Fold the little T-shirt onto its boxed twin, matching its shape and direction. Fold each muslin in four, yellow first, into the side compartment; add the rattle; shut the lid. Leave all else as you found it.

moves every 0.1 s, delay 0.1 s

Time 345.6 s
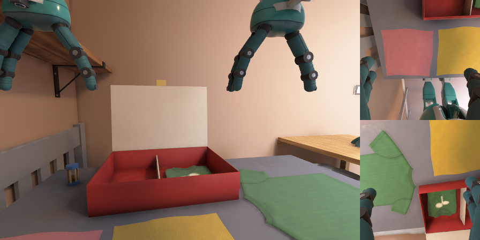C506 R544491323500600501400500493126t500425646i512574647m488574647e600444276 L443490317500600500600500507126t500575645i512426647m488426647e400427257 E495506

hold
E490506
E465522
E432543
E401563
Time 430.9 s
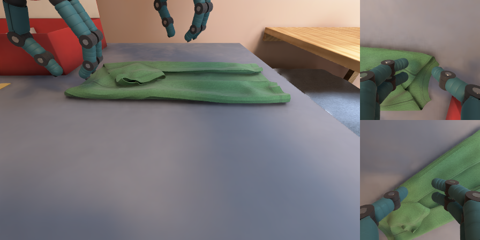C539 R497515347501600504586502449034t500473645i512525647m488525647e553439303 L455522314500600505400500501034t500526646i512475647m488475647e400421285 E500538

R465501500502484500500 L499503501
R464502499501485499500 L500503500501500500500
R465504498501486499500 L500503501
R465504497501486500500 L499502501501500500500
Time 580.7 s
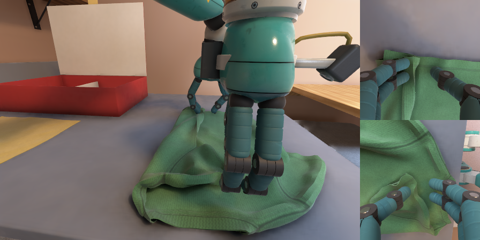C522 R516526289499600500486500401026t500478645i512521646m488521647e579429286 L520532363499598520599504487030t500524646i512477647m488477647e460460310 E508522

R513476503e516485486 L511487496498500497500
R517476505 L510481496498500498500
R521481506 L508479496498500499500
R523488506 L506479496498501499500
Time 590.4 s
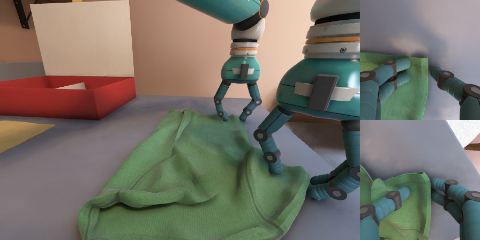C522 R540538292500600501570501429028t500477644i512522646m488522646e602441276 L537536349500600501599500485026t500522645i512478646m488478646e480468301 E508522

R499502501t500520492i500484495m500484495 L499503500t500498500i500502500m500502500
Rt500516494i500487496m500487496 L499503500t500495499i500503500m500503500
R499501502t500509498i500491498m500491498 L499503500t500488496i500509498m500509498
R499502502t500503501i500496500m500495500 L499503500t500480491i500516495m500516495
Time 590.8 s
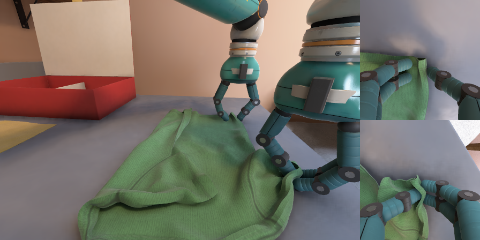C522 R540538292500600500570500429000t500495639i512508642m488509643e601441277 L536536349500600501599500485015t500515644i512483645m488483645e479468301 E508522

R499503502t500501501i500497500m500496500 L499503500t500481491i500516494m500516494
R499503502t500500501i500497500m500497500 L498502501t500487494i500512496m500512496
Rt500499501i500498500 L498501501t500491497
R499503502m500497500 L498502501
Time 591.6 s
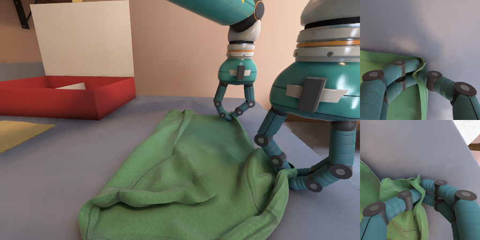C522 R539538293500600500570500429000t500495641i512508644m488508644e600441278 L535537349501600501599500485000t500504640i512492643m488492643e477468302 E508522

R499503502t500512494m500487495
R499503502t500512494m500487495 L497504501
R498503502i500487494m500487494 L497504501t500488494i500511496m500510496
R499503502t500513493m500486494
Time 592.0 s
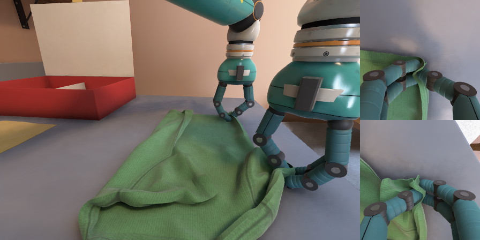C522 R538538293500600500570500429000t500496641i512507644m488508644e600442278 L534536349501600501599500485000t500504640i512492643m488493643e476468303 E508522

hold
L498503501m500511496
hold
R500502501 L499504501t500487494
Li500511495
hold
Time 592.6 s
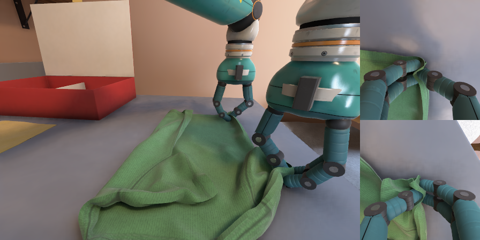C522 R538538294500600500570500429000t500496641i512507644m488508644e600442278 L534536349501600501599500485000t500504641i512492644m488493644e476468303 E508522

Li500512495m500511495
Lt500486493
hold
R500501501 Lm500512495
R500494498500497500500 L499502501
R500486495500493500500 L499500501
R499480494500490500500 L500497501
R499478494500489500500 L500495501501500500500i500513494
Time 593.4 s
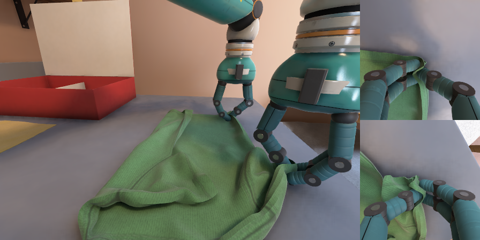C522 R538534292500600500575500434000t500496641i512507644m488507645e601439276 L534536349500600501599500485000t500504642i512492645m488493644e476467303 E508522

R498479493500488500500 L501494500t500486492i500514494m500513494
R496480494499487500500 L500494501501500499500
R494481496499485500500e496489497 L499495501500500498500
R490482496500484500500e494489499 L498495501501500497500
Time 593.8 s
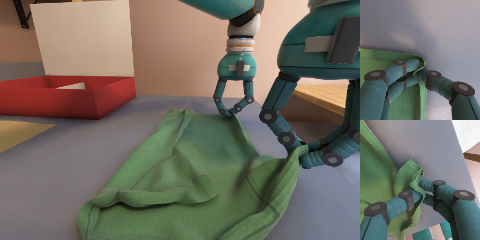C522 R537525290500600500586500449000t500496641i512507644m488507645e602434273 L534533350501600503599499485000t500504642i512492645m488493645e474465303 E508522

R487484496500484500500e492490501 L497496501501500497500
R486486497499483500500 L497497501501500497500
R485488499500482500500 L496498501501500497500
R484490499500482500500 L496497501501500496500
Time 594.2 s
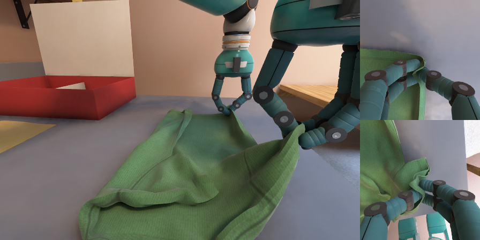C522 R530518288500600500597500475000t500496641i512507644m488507645e598431274 L533532350506600504599495485000t500504642i512492645m488493645e468463306 E508522

R484493499500483500500 L496498501500500496500
R484495499500483500500 L495499501500500497500t500485492
R484496499500484501500 L495500501500500497500
R483496500499484501500 L495500501500501497500
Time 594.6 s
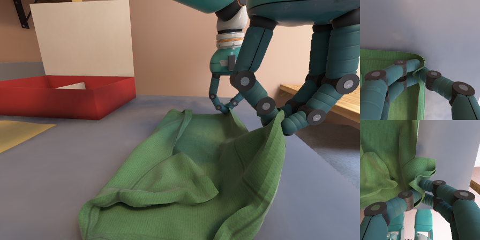C522 R523515288500600500600500501000t500496641i512507644m488507645e592430277 L531531350511599505598490485000t500504642i512492645m488492645e463462308 E508522

R484497500500485500500 L495500501500501497500
R484498500500486500500e486497506 L495499501500500497500m500514494
R485498501500487500500 L495499501500500497500
R486498501500488500500 L495500501500500497500
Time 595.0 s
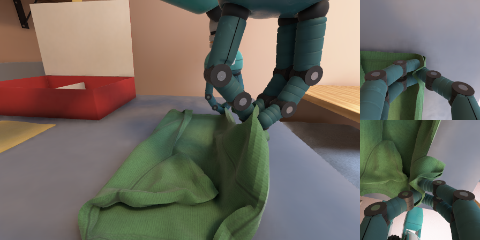C522 R517514288500600500598500519000t500496641i512506644m488507645e586430280 L529530351515599505598486485000t500504642i512492645m488493645e458462309 E508522

R487500501500490500500 L495501501
R489500501500492501500 L497500501499500499500i500515493
R494500500 L498500500
L499501500500500499500
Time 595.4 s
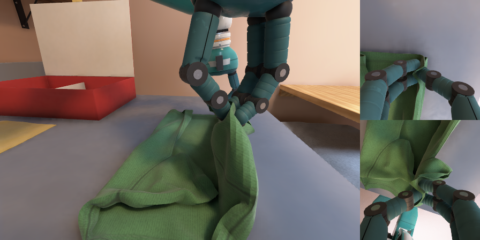C522 R512515290500600500595500532000t500496641i512506644m488507645e582432283 L528532353518598504597483483000t500504642i512492645m488493645e455464312 E508522

R500500500500500500500
L500500500
hold
hold
R498500500500498500500
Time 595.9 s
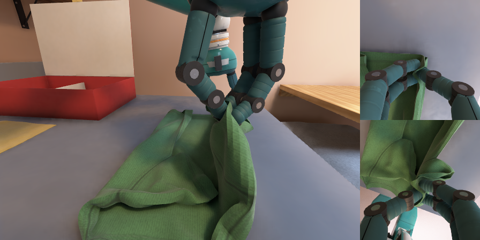C522 R512515290499600500595500532000t500496641i512506644m488507645e582432283 L528532353518598504597482483000t500504642i512492645m488493645e454464312 E508522

R495501501500496500500 L499500501500500499500
R493502501500494500500 L498500501500500498500
R492502501500493500500 L497500500500500497500
R490503500500492500500 L496500500499500497500
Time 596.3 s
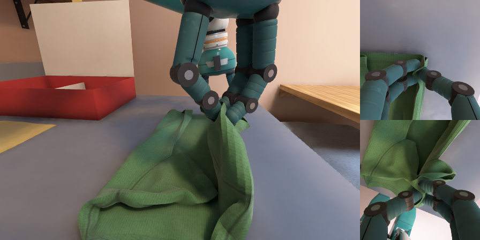C522 R510515291500600500592500538000t500496641i512506644m488507645e580433285 L527532353520598504597481483000t500504642i512492645m488493645e452464312 E508522

R489504500500492500500 L496500501499501497500
R489505501500491500500 L496500501500501496500
R488506501500490500500 L496500501500500496500
R487507501500489500500 L495500501499500496500
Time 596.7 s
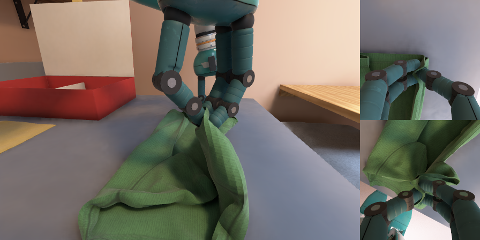C522 R504518291500600500586500552000t500496641i512506644m488507644e575436287 L525532353526597503595475483000t500504642i512492645m488493645e447465313 E508522

R487507501500489500500 L495500500499500496500
R487507501500490499500 L494500501499500496500
R487508501500490498500 L494501501499500496500
R487509500499490498500 L494502501499501496500
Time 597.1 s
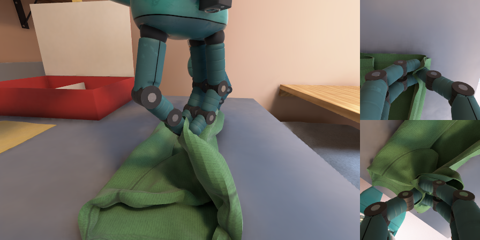C522 R499521292502600500577499564000t500496641i512506644m488507644e568439290 L523532353532595502594469483000t500504642i512492645m488493645e442466313 E508522

R487510500499490497500 L494502500500501496500
R488511500499491496500e477503503 L494502501500500496500
R489512500499491497500e479505503 L494503501499500496500
R490512500499492497500 L495504500499500497500
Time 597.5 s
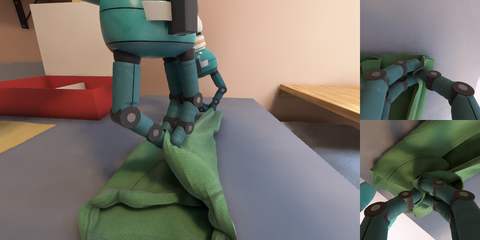C522 R494525292506600499568497573000t500496641i512506644m488507644e559441291 L521533354536593501592464483000t500504642i512492645m488493645e437468313 E508522

R491513499500493497500 L495504500500500497500
R491513499500494498500 L496502500500500497500
R492515497499495499500 L496503500
R496510498499497499500 L498502501500500499500
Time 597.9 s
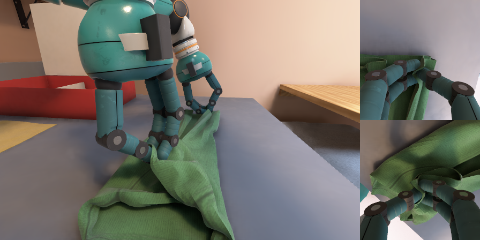C522 R490530289510599498558495581000t500496641i512506644m488507644e553444291 L519532352540591501590460484000t500504642i512492645m488493645e434468310 E508522

R499504499500498500500
L500500500
R500500500
hold
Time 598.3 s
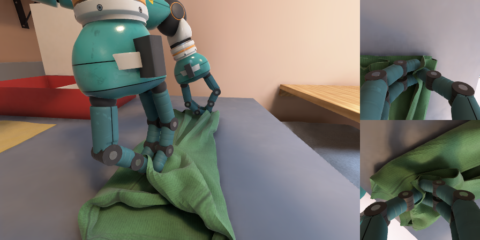C522 R490531289511599499557495582000t500496641i512506644m488507644e553444291 L519533352541591501590460484000t500504642i512492645m488493645e434468310 E508522

hold
R501501499 L499501500
R503502499500501501500 L498501500499500500500
R505502499500501502500 L498502500
R506502499500500502500 L498502500
R505502499500500502500 L498502500
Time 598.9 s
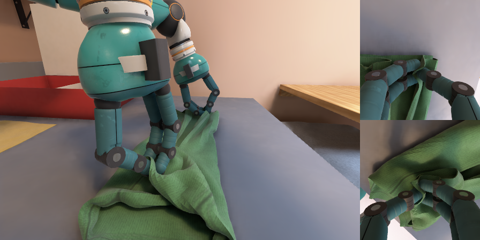C522 R492531289509600499558496582000t500496641i512506644m488507644e556445292 L518533352541591500590460484000t500504642i512492645m488493645e433469310 E508522

R504502499 L497502500
R501501498t500507497i500492497m500492497 L498501500500500503500t500491495i500510496m500509496
R499500497t500496501i500502500m500502500 L498500501501500505500t500502500i500500499m500500499
R498499497t500487504i500510502m500509502 L499498501501500507500t500512503i500493501m500492501
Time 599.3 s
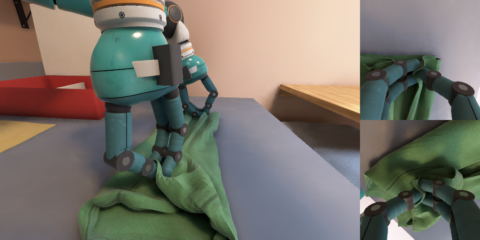C522 R493532288507600499558497582000t500496641i512506645m488507645e557445292 L517534352538592500591462484000t500504642i512492645m488493645e434468310 E508522

R498499497m500509502 L499498500501500507500
Rt500486503i500512502m500512502 L499498500501500507500t500516503i500489502m500488502
R499500498t500494501i500506501m500506501 L499499500501499507500t500508501i500493501m500493501
R498500497t500494500i500506500m500507500 L499499500501499507500
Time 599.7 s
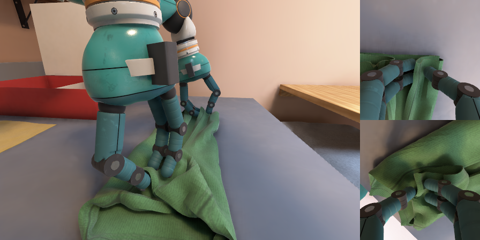C522 R492532287507600499558497582019t500481645i512517646m488517647e556445292 L516533352529596502595472484017t500518645i512484646m488483646e438465310 E508522

R498500497i500504500m500504500 L499499500501500507500m500499500
R498500498t500497500 L498498501501500507500
R498499498m500501500 L499498500501499507500
R498499498 L499499500501499507500
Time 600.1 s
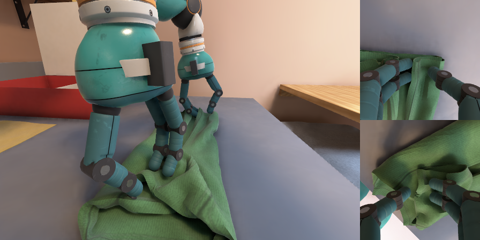C522 R491532286507600499558497582027t500477645i512522646m488522647e555445292 L515533353518598504597483485022t500520645i512481647m488481647e443463310 E508522

R498499497500501500500 L498499500501500507500
R497493494500503501500 L492497501501500507500
R498486492501505501500 L487492502501499506500
R505481494501509502500 L484485500501499506500
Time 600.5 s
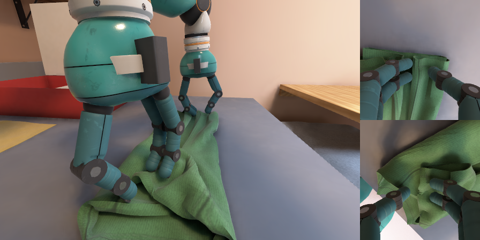C522 R490530284506600499560497580028t500477645i512522647m488522647e555442291 L513532353509599505599492485022t500520645i512481647m488481647e445460310 E508522

R514480496501514503500 L484481498501499506500
R523481497501517504500 L486479497500497504500
R527482498501519503500e535482491 L487480496499494502500
R525485500501520502500e530483490 L487481495499491501500
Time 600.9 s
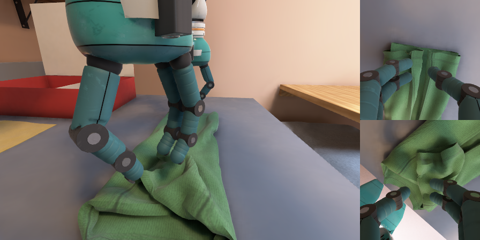C522 R497521282501600500576499565028t500477645i512522647m488522647e567436288 L506524352502600506599499489022t500520645i512481647m488481647e441454310 E508522

R522487501500519501500 L487484495499489500500
R520490502499518500500 L489489494499490500500
R518491504500517499500 L492490494499491500500
R515494505500514499500 L494493494499492500500
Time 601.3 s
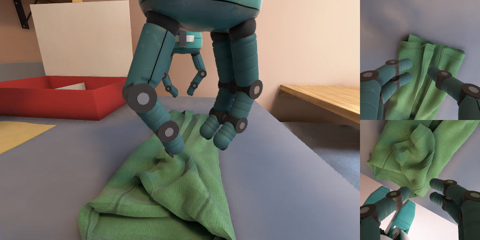C522 R506518285500600500592500540028t500477645i512522647m488522647e576433285 L501519351501600505600499502022t500520645i512481647m488481647e436452312 E508522

R511497505500511500500 L496496495499493500500
R506499503500507500500
L499500500500499500500
hold
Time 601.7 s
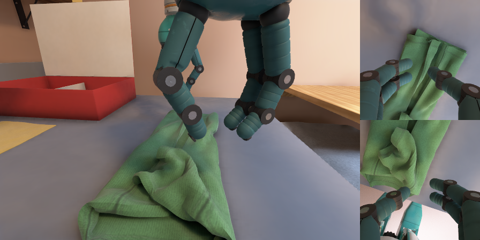C522 R510516286500600500596500527028t500477645i512522647m488522647e580433284 L500518350500600505599499510022t500520645i512481647m488481647e435451311 E508522

hold
hold
B496505500
B490513500
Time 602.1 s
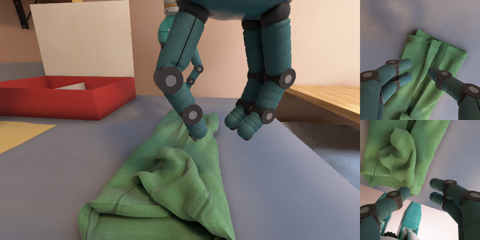C522 R510517286500600500596500527028t500477645i512522647m488522647e579432284 L499518350501600505599499510022t500520645i512481647m488481647e434451311 E508522

B485521500
R497499498 B483524500
B484521500
B490514500
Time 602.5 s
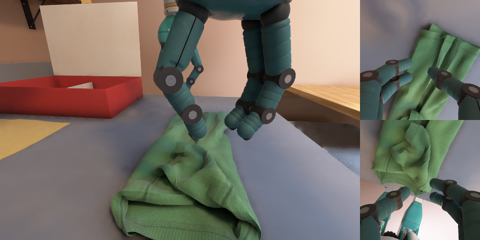C522 R506512285500600500596500528028t500477645i512522647m488522647e575428283 L495513349501600505599499511022t500520645i512481647m488481647e430446309 E508522

hold
hold
L502501501
hold
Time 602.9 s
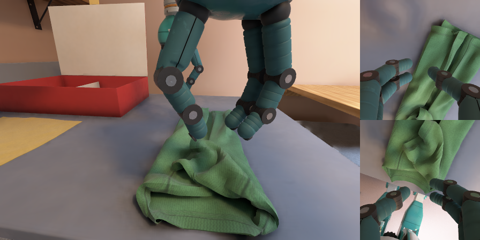C522 R510514287500600500596500528028t500477645i512522647m488522647e579430286 L499515351501600505599499511022t500520645i512481647m488481647e434448311 E508522

hold
hold
hold
R505500503500504500500t500497500i500503500m500503500 L501500501500498500500t500503500i500497500m500497500
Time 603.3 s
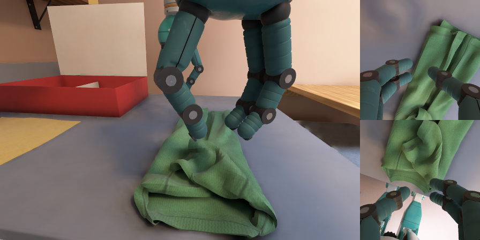C522 R509514287500600500596500528028t500477645i512522647m488522647e579430286 L498515350501600505599499511022t500520645i512481647m488481647e434448311 E508522

R509500506500507500500t500495500i500505500m500505500 L500500501500495500500t500508500i500492500m500492500
R512500509500509500500 L500500502500494500500
R513500510500510500500 L501500502500493500500
R514500511500511500500 L501500502499492500500
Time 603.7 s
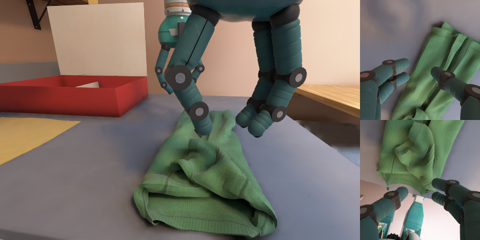C522 R513514290500600500598500518036t500473645i512526647m488526647e583430285 L498515351500600505598499518035t500527645i512475647m488474647e434448311 E508522

R514500512500512500500 L501500503499492500500
R515500513500513500500 L501501503500492500500
R516500514500514500500 L501501503500491500500
R516500515500515500500 L500500504500490499500
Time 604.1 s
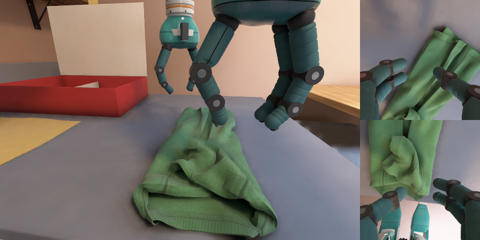C522 R520514296500600500600500497037t500472645i512527647m488527647e589431282 L498515352500600504595499532038t500528645i512473647m488473647e436448311 E508522

R515500517500515499500 L500500504499490499500
R515500518500516499500e506499496 L501501504499490500500
R514500519500517500500e506499496 L501501504499489500500
R512500520500517500500e506500497 L501500504500488500500
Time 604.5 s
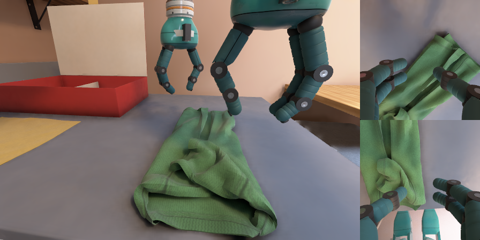C522 R526514303500600500596500473038t500472645i512527647m488527647e593431280 L499515354500600503589499547038t500528645i512473647m488473647e437449311 E508522

R511501522500518500500e501502500 L501501505500488500500
R508500523500519500500 L501501505500488500500
R507500524500519500500 L501501505499488500500
R506501526500518500500 L501502505499488500500
